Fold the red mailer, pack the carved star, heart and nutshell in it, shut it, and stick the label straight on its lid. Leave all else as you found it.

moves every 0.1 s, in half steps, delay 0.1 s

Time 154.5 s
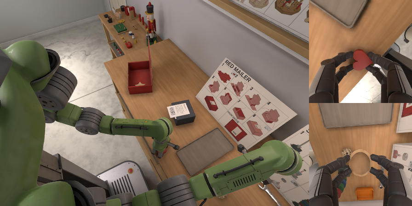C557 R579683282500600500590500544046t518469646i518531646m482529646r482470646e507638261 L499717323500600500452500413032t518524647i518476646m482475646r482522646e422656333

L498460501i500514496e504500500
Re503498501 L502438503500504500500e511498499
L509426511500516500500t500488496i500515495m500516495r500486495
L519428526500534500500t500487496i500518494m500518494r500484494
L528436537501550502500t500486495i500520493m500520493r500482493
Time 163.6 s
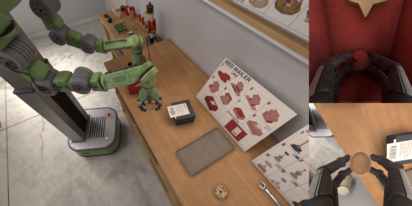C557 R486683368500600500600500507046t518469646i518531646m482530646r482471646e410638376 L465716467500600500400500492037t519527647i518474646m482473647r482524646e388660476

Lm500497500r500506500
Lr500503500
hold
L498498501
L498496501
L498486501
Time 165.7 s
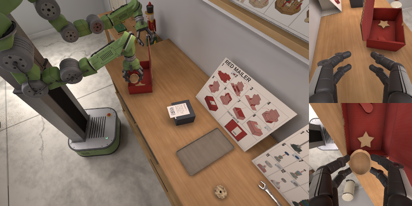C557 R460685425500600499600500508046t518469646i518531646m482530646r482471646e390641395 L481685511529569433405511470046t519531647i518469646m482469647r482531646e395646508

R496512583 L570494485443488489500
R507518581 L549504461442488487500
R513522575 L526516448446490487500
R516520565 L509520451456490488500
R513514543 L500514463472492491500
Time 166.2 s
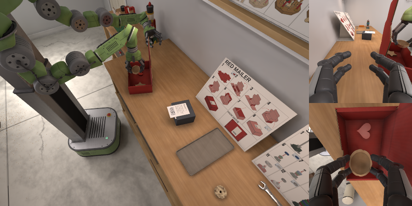C557 R462690447499600499600501508046t518469646i518531646m482530646r482471646e396639406 L495684504541523412409501459046t519531647i518469646m482469647r482531646e409641519

L495506480488496495500
R498498501
hold
hold
L498498497
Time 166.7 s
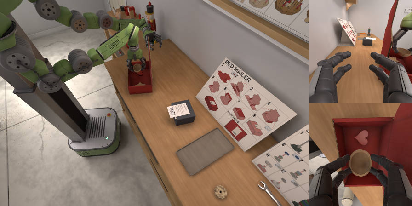C557 R463691452500600500600500508046t518469646i518531646m482530646r482471646e399639409 L495686501544514411410500456046t519531647i518469646m482469647r482531646e409645518

R501500497
R500500496
R499500494
hold
hold
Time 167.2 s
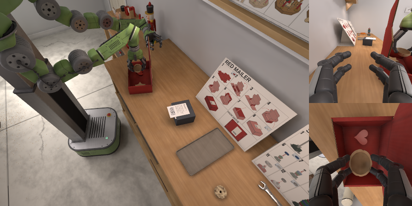C557 R463692451500600500600500508046t518469646i518531646m482530646r482471646e399639409 L496686501544514411410500456046t519531647i518469646m482469647r482531646e409645518

hold
R496524498
R496552498
R496570498
R499572498
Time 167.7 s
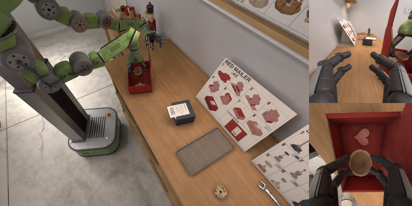C557 R463699451500600500600500508046t518469646i518531646m482530646r482471646e399642409 L496686501544514411410500456046t519531647i518469646m482469647r482531646e409645518

R499562498
R497546499
R496534498
R496526498
R498514497
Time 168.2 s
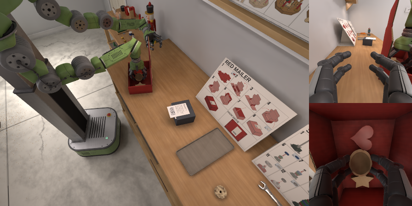C557 R463714451500600500600500508046t518469646i518531646m482530646r482471646e398649409 L496686501544514411410500456046t519531647i518469646m482469647r482531646e409645518

hold
hold
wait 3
R497496499
hold
hold
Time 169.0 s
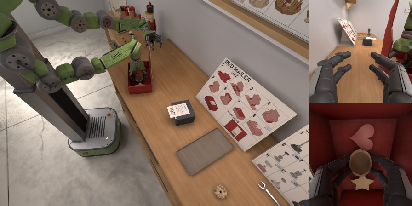C557 R463714451500600500600500508046t518469646i518531646m482530646r482471646e398650409 L496686501544514411410500456046t519531647i518469646m482469647r482531646e409645518

hold
Rt500505499i499492499m499493499r499507499
Rt500499500i500499500m500499500r500501500
Ri500501500m500501500r500499500
Rt500499500i500501500m500501500r500499500
Rt500498500i500502500m500502500r500498500
Rt500497500i500503500m500503500r500497500
Ri500503500
Rt500499500
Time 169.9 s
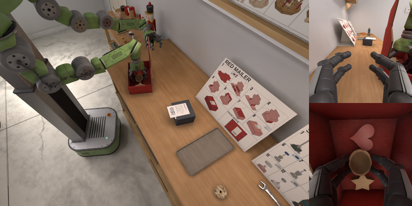C557 R463714451500600500600500508052t519466646i518534647m482532646r482468647e398650409 L496686501544514411410500456046t519531647i518469646m482469647r482531646e409645518

Ri500501500m500502500r500498500
Rm500502500r500498500
hold
R496496498
R496490498t500499500
R497480499
R499462498
R498444497
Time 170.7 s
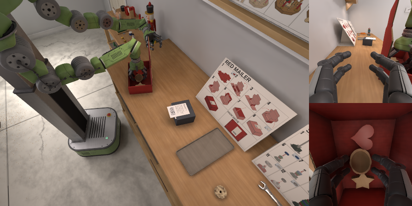C557 R463713451500600500600500508055t519464646i518536647m482535646r482465646e398649408 L496686501544514411410500456046t519531647i518469646m482469647r482531646e409645518

R489426497499498498500
R474412499501496497500
R461424481510490497500e465490471
R450456448524480498500e445520439
R465474414536480507500e459528424 L496496493
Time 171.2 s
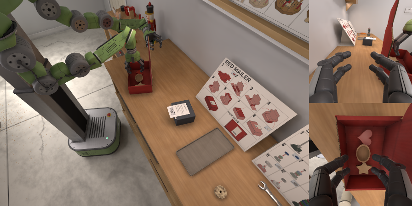C557 R458693450503600503599497512056t519464646i518536647m482536646r482465646e393643405 L496686501543514411410500456046t519531647i518469646m482469647r482531646e409645518

R504470390544486521500e505514433 L497496486
R533476380547496526500e536498438 L500498484500498500500e491516489
R542494379547506522500e535496436 L502502483e489524485
R536518401538516510500e520504447 L501500486e490520487
R528536440522520499500 L498496488
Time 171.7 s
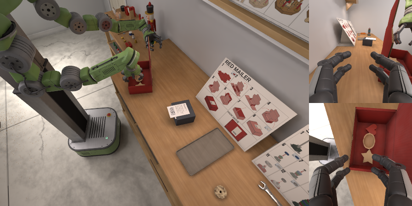C557 R460687423489590542598503520056t519464646i518536647m482536646r482465646e391647386 L496686498544514411411500455046t519531647i518469646m482469647r482531646e407648516

R516534472510518494500 L494496490
R506518490 L494496494499498498500
hold
hold
hold
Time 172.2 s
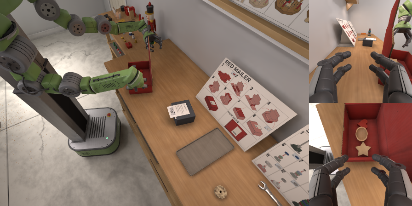C557 R464693415495585553600500509056t519464646i518536647m482536646r482465646e391651381 L496686497545514412411500455046t519531647i518469646m482469647r482531646e405651514

hold
hold
L495496496
hold
hold
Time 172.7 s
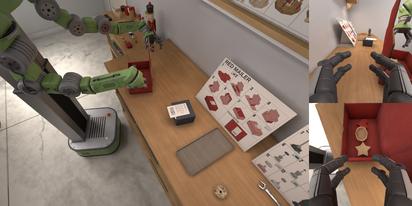C557 R464694415495585553600500509056t519464646i518536647m482536646r482465646e391651382 L496686496545514412411500455046t519531647i518469646m482469647r482531646e405651514

hold
R499524498e500502500 Le510478506
R497548499e500514500 Le510476506
R497548499
R497536499 L494498497500502500500
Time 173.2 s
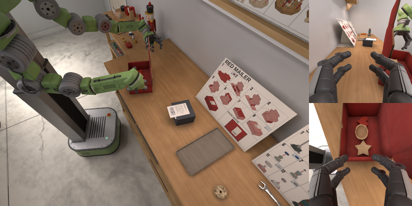C557 R464699415495585553600500509056t519464646i518536647m482536646r482465646e390652382 L496686496545513412411500455046t519531647i518469646m482469647r482531646e406648514

R496522498 L474496492500506500500
L454498485500510500500e469524486
Rt499501501i500502501 L445500476500512500500
Ri500503501 L444500470500514500500
L451502463500516500500r500502501
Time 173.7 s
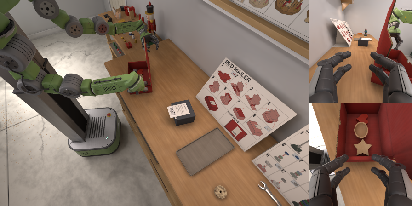C557 R465701416496584554600499509055t519464646i518534646m482536646r482465646e391654381 L487685494540514409408500460046t519531647i518469646m482469647r482530646e400652512

Rt499501501 L461500456500516500500
L471498450498512501500r500505501
Ri500504502 L480500445498508501500t500501500
Rt499501501 L494500441r500501500
Ri500505502 L506500441500502500500t500504501
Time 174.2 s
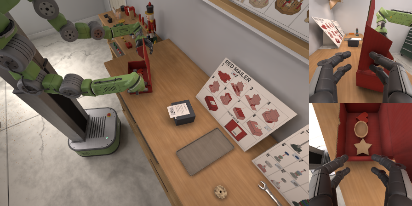C557 R465701415496584554600499509055t519464646i518534646m482536646r482465646e391653381 L477685482529514405405500470042t519528646i518469646m482469647r482532647e394656505

L518500446t500505502r500499500
Rt499501501i500506502 L525500456
L520498475
hold
Ri500507501 Lt499500500
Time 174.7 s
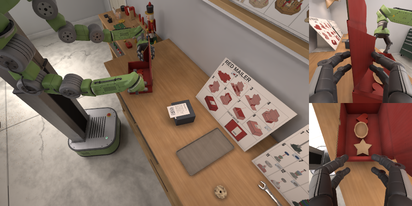C557 R465701416496584554600499509054t519464647i518534647m482536646r482465646e391653381 L481685470528514405404500472047t519533647i518469646m482469647r482531647e395657500

hold
L501500497t500499499i500503500m500503500r500497500
Ri500507501 L500500491i500505500m500505500r500495500
Ri500508501 L497500486m500505500r500495500
Rt498501500 L499500489i500505500m500505500r500499500
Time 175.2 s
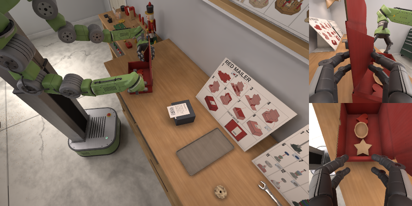C557 R465701416496584554600499509054t519464647i518535647m482536646r482465646e391653381 L480685469528514405404500471043t518532647i518473646m482472647r482528647e395658499

Li500505500m500505500r500501500
Ri500508501 Li500505500m500505500
Li500505500m500505500
Ri500509501 Li500500501m500505500
Li500501500m500501500r500498500
Lt500489498i500515495m500514495r500483496
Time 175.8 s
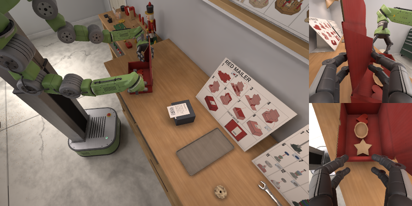C557 R465701416496584554600499509055t518464647i518535646m482536646r482465646e391653381 L480685469528514405404500471039t518532646i518478647m482479647r482529647e394658499

Lt500478494i500530487m500528487r500469489
L502502499t500472490i500536480m500536480r500462482
L503502501t500481492i500524486m500529483r500475487
Ri500509501 Lt500482493i500521490m500530484r500475488
Ri500509502 L502500499m500529484r500474487
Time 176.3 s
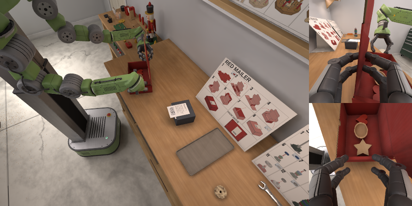C557 R465701416496584554600499509055t518464647i518536646m482536646r482465646e391653381 L481686469528514405404500472004t518516643i518496641m482492642r482511642e394658499

Li500522489
Rt499500501 Li500522487m500529482
Rt500505500i500498501m500495500r500504500 Lt500490496i500513493m500517491r500485493
R496520498t500510499i500487498m500486498r500514498 L498502497t500499499i500501499m500502499r500498499
Rt500522495i500470492m500471492r500529492 L496502498t500501500i500499500m500499500r500501500
Rt500531490i500458484m500463485r500538485 Lt500501500i500499500m500499500r500502500
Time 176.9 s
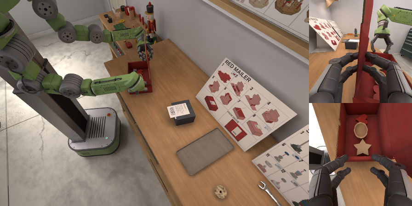C557 R465701416496584554600499509054t519465647i518535647m482531646r482469646e391653381 L481686469528514405404500472005t518516644i518495643m482492644r482512643e395658499

Rt499524492i500468488m500476490r500524490 L495500499t500502500i500499500m500499500r500502500
R499512498t499494503i500517506m500519507r500481507 L497500502t500502500i500498500m500499500r500503500
Rt499477508i500530511m500525509r500475509 L497498511t500510501i500486502m500487501r500510502
R496504500t499473508m500523507r500477507 L496498516t500519502i500473502m500477501r500518502
Rt499475506i500517504 Lt500520502i500471501m500479501r500520502
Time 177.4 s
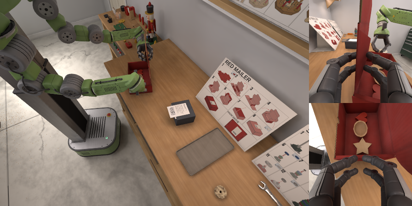C557 R465702415496584553600500509016t519484642i518516643m482520645r482480645e391654381 L480686470528514405404500471017t518522644i518488644m482486645r482517644e394658499

Rt499479504i500513503 L498498504t500510501i500485501m500489501r500517502
R498500501500500500500t499482503i500511502 Lt500500501i500497501r500512501
R499500498t499485501 Lt500496500r500501500
Ri500506501 Lt500496500r500496500
Rt501507499 Lr500494500
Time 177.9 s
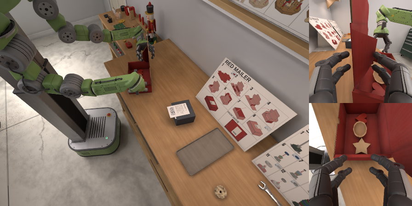C557 R465701415496584554600500508057t518460648i518533647m482531647r482469647e391653381 L480686472529514405404500471056t518538647i518465646m482467646r482539647e394658500

Rt501511499
Rt501511500i500503501
R497506502t500506500i500502501 L497500502
R494514506498500501500 L496500509
R491510505497500502500i500501501 L492500523500502500500
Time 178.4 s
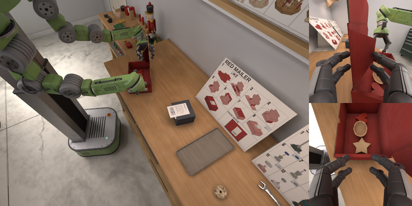C557 R465701415496584554600499508049t519468647i518534647m482531647r482469647e391653381 L480686472528514405404500471053t518535646i518467646m482467646r482534647e394658500

R490498503i500501501 L491500540500506500500t500499501
R498478497507500505500i500499501 L485500555503508501500
R508456486523500503500i500497500 L477500561510510501500t500500501
R517452470541500504500i500497499 L467502547521512504500t500500499
R523466452560500505500i500497499 L460504523532514505500t500499499
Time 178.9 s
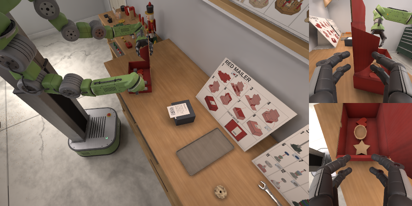C557 R466697415496580559600499508049t518469647i518534648m482531647r482469647e391652380 L476686484523517404403500476052t518534647i518467646m482467646r482533647e397654507

R529474442572502505500 L456506504541514507500
R533478440576504505500e567502439 L459508496543514508500t500499500e490492490
R544480447569508504500 L462510494543512508500
R560484459557514502500 L467510494542510506500
R576486475535520501500 L471510489542508506500
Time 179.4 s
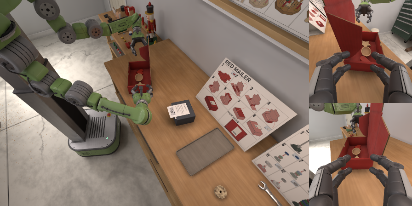C557 R475688402495530595600500505046t518469647i518531647m482531647r482469647e407649365 L465690487511550414401501488051t518533646i518467646m482467646r482533647e391652503

R586494490513526499500 L477512483542506506500
R589496507501530497500 L482512480540502505500
R583498524497532499500 L486512483534500504500
R562500541497530499500 L489510485527502503500
R534502556497526499500 L491506489522502502500
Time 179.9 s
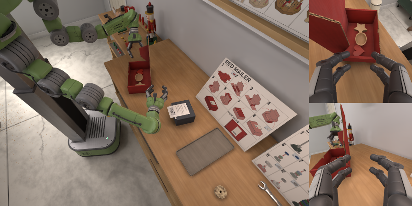C557 R498686400517513598599501483046t518469647i518531647m482531647r482469647e419648361 L460694484506579438400500491051t518533646i518467646m482467646r482533647e385653494

R510502550497518499500 L493504495514500501500
R499498526
L497498499
hold
hold
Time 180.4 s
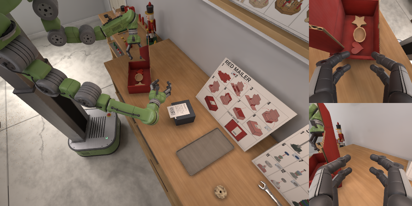C557 R503686408529514595596500471046t518469647i518531647m482531647r482469647e414653367 L459695483505585448400500491051t518533646i518467646m482467646r482533647e383654491

hold
R497498502
R496498505 L494498501
R498500504
hold
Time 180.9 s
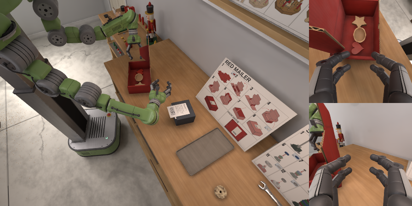C557 R503686409529514595596500471046t518469647i518531647m482531647r482469647e413653367 L459695483505585447400500491051t518533646i518467646m482467646r482533647e383654491

hold
Re506484499 L500502500
R495496499500502500500 L505520504500504500500
R492494498502504499500 L511538507499508498500
R492498498500504500500 L507540505
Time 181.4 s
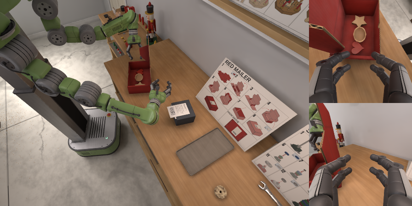C557 R503686409530514594595500470046t518469647i518531647m482531647r482469647e414651367 L459697483504585447400500493051t518533646i518467646m482467646r482533647e384654491

R489496497500504500500 L502530503500502500500
R469498502500498500500 L497522502
R449500508500492500500 L494520501
R442500515500488500500 Lt499497500i500503500m500504499r500496499
R441502522502484499500t500499500 Lt499494499i500509499m500509498r500490498
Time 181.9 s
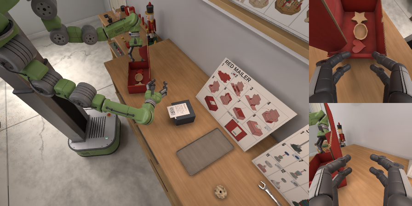C557 R496685408530514594595500470046t518470647i518531647m482531647r482470647e406655368 L461701484503584446400501496050t519534646i518468646m482467646r482533647e387655493

R449500531502484499500 Lt499493499i500510499m500510498r500490498
R456500539500484500500r500496500 Li500509499m500506499
R464498546500488500500 Lt499494499i500506500m500501500r500500501
R472500553500492500500r500495500 Lt499495500i500502501m500497501r500503501
R485500559r500498500 Lt500497500i500500501m500495501r500505501
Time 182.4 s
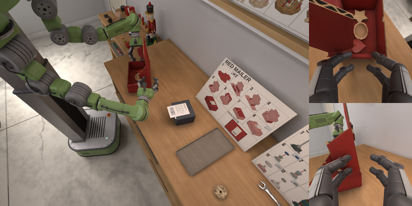C557 R483686417518514597598500482044t519472646i518531647m482531647r482470646e399658372 L461701484503584446400500495045t519533645i518472645m482476645r482524645e387655493

R497500559t500496501 Lt500498501i500499502r500504501
R510500554t500495501r500501500 Li500498502m500496501r500504501
R520500546
R516500528 Lt499499501m500498501r500502500
Li500497501m500498500r500502500
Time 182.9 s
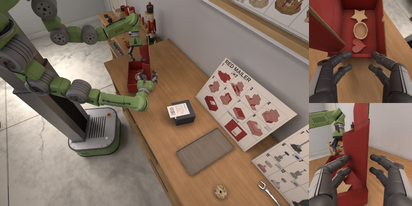C557 R483686431515514598599500485047t519468647i518531647m482531647r482468646e399658377 L461701484503584446400501496045t519533646i518471645m482470646r482529646e387655493

hold
hold
R498500508i500498500m500498500r500502500
R496500514i500495500m500495500r500505500 Lt499500500
R497500511t500501500i500495500m500495500
